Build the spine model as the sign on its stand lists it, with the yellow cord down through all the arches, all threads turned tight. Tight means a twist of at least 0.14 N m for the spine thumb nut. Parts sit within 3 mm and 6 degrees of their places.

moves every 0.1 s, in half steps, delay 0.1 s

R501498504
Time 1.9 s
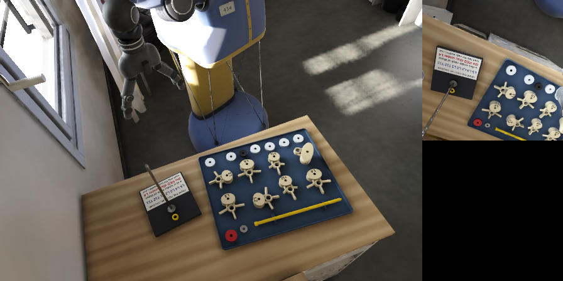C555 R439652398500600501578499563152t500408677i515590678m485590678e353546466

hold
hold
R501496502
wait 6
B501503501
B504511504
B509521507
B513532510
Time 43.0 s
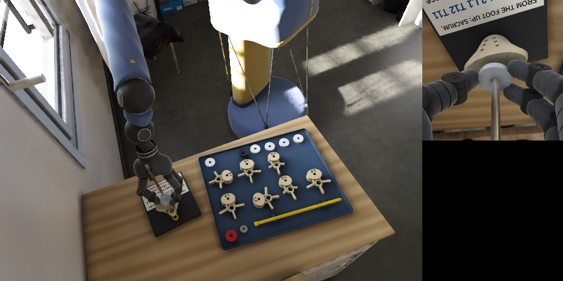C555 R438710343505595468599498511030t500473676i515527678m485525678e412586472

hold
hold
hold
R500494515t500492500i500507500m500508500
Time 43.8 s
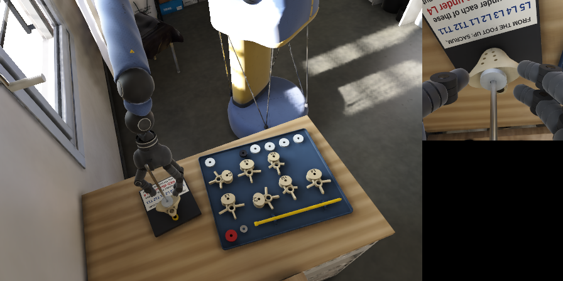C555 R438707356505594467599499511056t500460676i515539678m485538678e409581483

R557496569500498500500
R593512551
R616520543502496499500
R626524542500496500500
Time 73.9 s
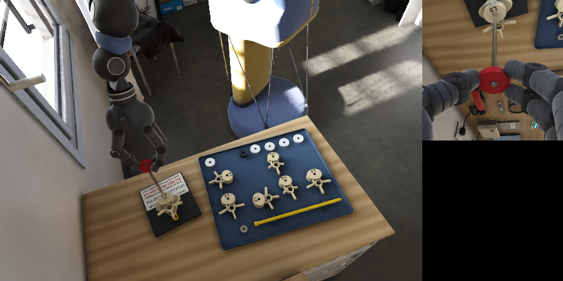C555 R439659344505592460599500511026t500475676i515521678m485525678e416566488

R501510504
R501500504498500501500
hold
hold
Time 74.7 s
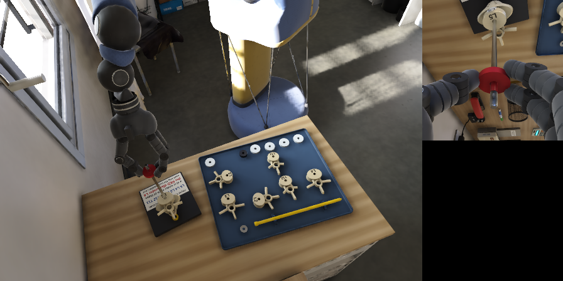C555 R438668344504594465599499511026t500475676i515522678m485525678e416569483

R501580502
R501580502
R501580502
R501580502
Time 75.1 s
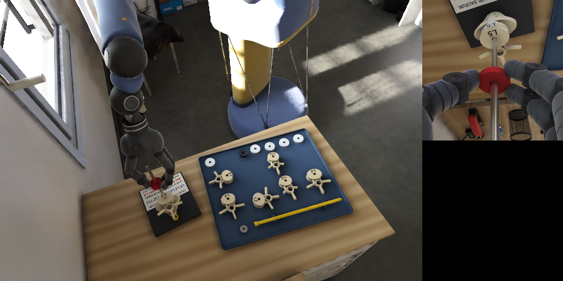C555 R439687344504594466599499511026t500475676i515522678m485525678e414576479

R502570501
R502556499
R501536502
R501522502
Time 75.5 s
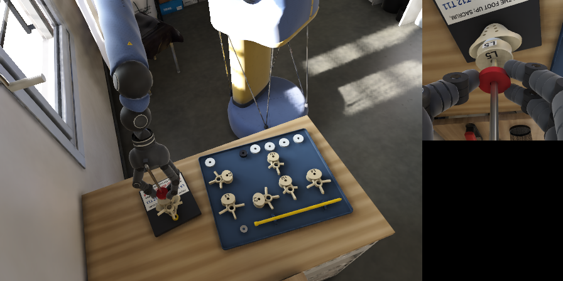C555 R439700344504594466599500511025t500475676i515522678m485525678e412582476

R502510501
hold
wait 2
Rt500507498i500495498m500494498
Rt500501500i500499500m500499500
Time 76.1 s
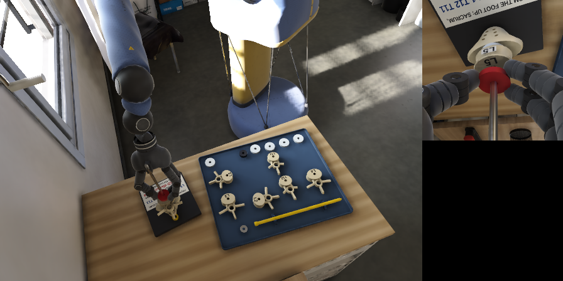C555 R439702344504594466599500511026t500475676i515522678m485525678e412582476

Rt500499500i500501500m500501500
Rt500497500i500503500m500503500
hold
hold
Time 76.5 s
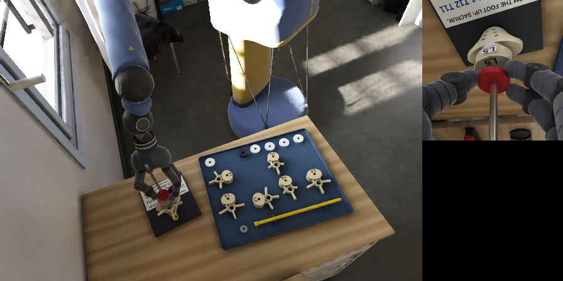C555 R439702344504594466599500511032t500472677i515525678m485528678e412582476

Ri500501500
Rt500501500
Re507498490
Re515486486
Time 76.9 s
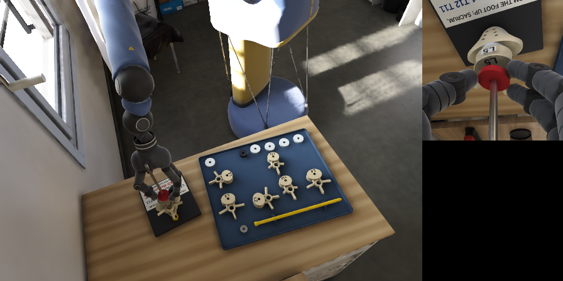C555 R439702344504594466599500511032t500472677i515525678m485528678e413582476

Re519480484
R500496500e519478484
Re520478484
R501496502e521478486
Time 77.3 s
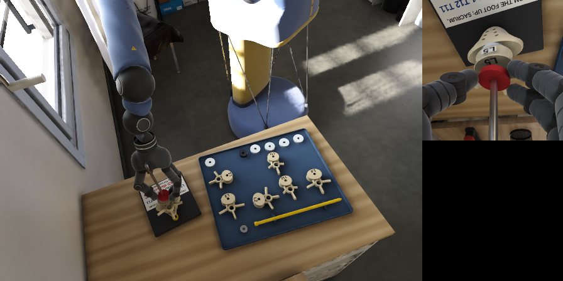C555 R439702344504594466599500511032t500472677i515526678m485528678e417575474

Re520480484
Re520480484
Re522480483
Rt500499500i500501500m500501500e520484484
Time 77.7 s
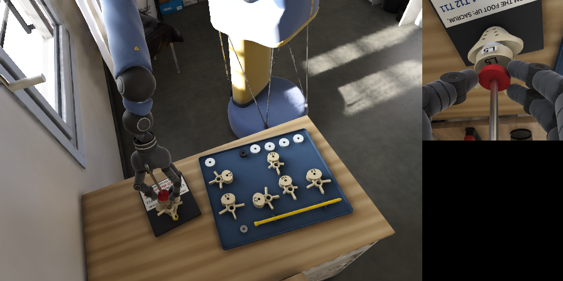C555 R439702344504594466599500511032t500472677i515526678m485528678e422568472

R499492519t500489500i500512500m500509500
R497486542t500485500i500513500m500510500
R496478568t500490500
R496474584500498500500e493470558
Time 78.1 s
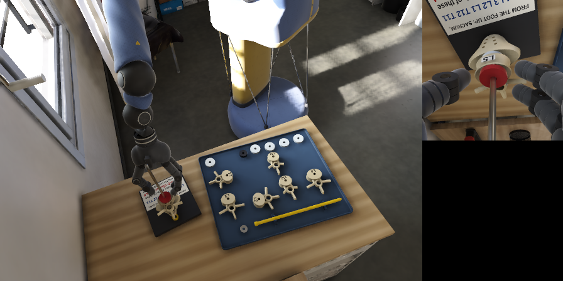C555 R438700352504594466599500510055t500460677i515537678m485537679e422563479

R522484573e497476542
R557498547e512480507
R591512522502496499500e522488473
R617518511e519502457
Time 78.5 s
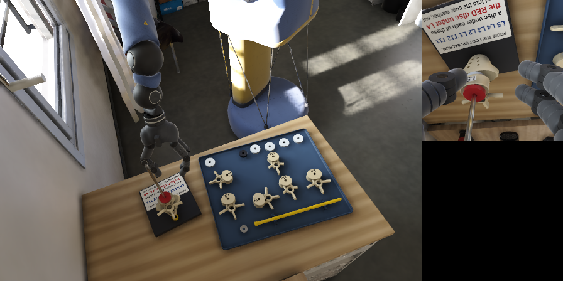C555 R449699363504594465599500512056t500460677i515539678m485538679e424557484

R629520510500496500500
R632518511500494500500
R632518511
R632520511501496498500
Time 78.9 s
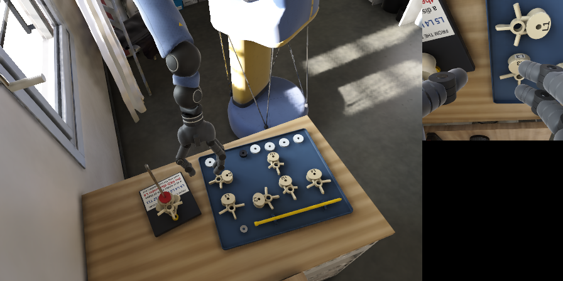C555 R478704365505594466599500515057t500460677i515539678m485539679e428559473

R631520509499494498500
R631518509
R630518512500496500500
R630518512500494500500
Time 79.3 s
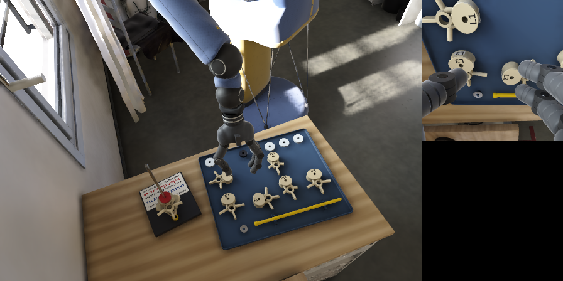C555 R507709367506594466598500518057t500460677i515539678m485539679e434566457

R629520510e536552413
R625518509499496498500
R609516511
R588512509500496500500
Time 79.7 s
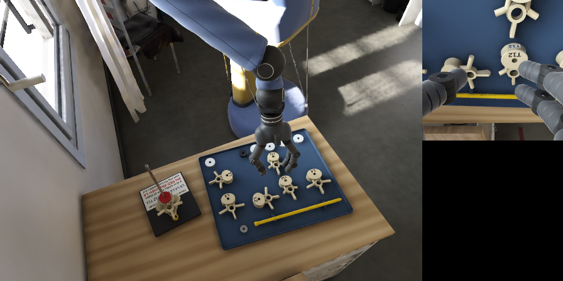C555 R534714369507594466598500521057t500460677i515539678m485539679e442578439

R575508508
R571508507499498498500
R564508507499498498500
R555506505499496498500e518552462
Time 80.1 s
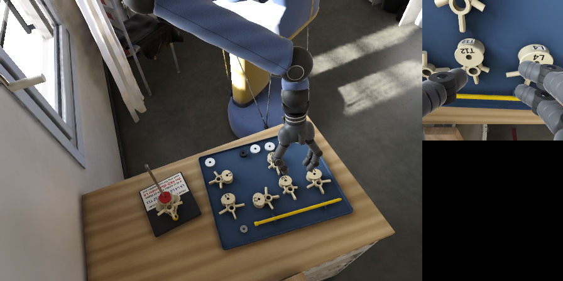C555 R549717370507594467597500523057t500460677i515539678m485539679e450586428

R552504506e508572462
R547504506e515560465
R545504504500498500500e529522471
R537502504e531500479
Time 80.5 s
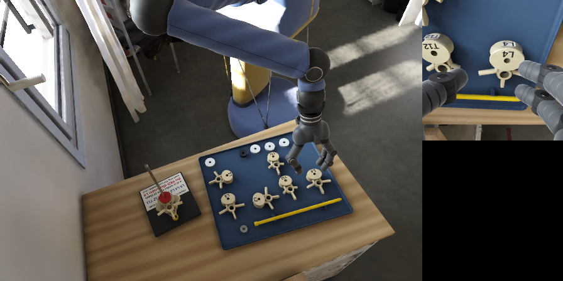C555 R560718370508594467597500524057t500460677i515539678m485539679e456595420

R518498505
R503496503
hold
hold
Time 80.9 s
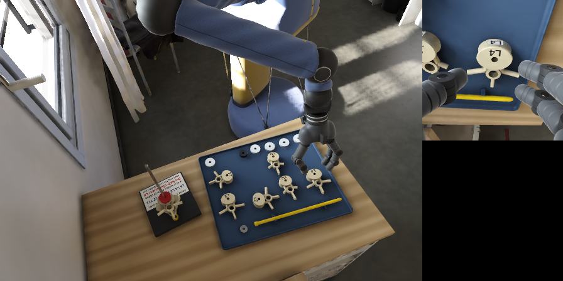C555 R562719371508594467597500525057t500460677i515539678m485539679e458594419

R501510502
R501524502
R499536502
R499542502
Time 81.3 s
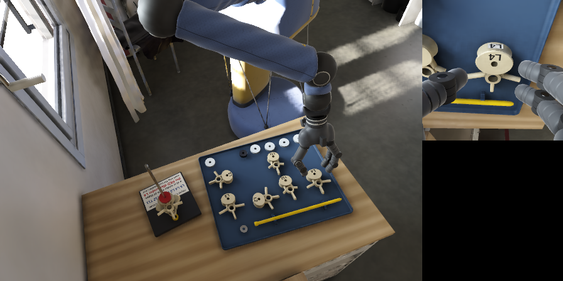C555 R562724371508594467597500525057t500460677i515539678m485539679e459596418

R501536502
R501522502
R499508502
R499500502
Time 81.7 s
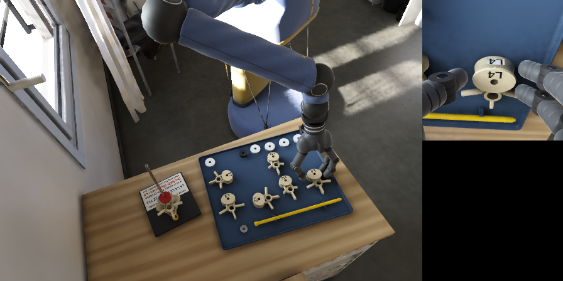C555 R562730370508594467597500525057t500460677i515539678m485539679e460598416

hold
Rt500504500i500495500m500495500
Rt500505500m500494500
Rt500505500i500495500
